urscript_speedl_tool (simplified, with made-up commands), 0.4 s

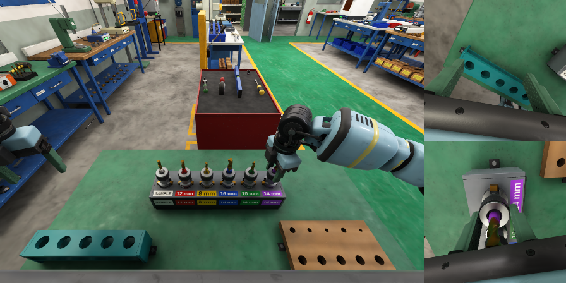R 204 450 343, -1 100 2, 18 2 -98, 42. L -439 339 258, -1 100 1, 94 0 35, 90. Base. Head 0 42. Camera 599, 0 67 74, 100 0 0

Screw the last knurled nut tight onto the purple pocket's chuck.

right: speedl(in_tool([0.001, 0.001, 0.001, 0.00, 0.01, 2.20]), a=5)
right: rq_move(178)
left: speedl(in_tool([0.000, 0.000, 0.000, 0.00, 0.00, 0.00]), a=5)
left: rq_move(45)
set_base([0.001, 0.000, 0.001])
set_head([0.00, 0.00])
